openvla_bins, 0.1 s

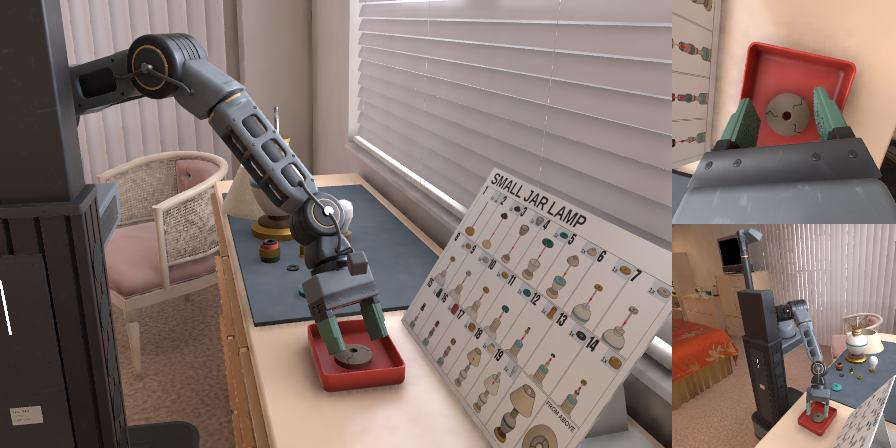R 31 169 896, 32 93 -19, -83 18 -52, 65. Base. Camera 498, 0 -94 -33

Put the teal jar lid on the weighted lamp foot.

127 116 128 138 142 128 192 128 128 128
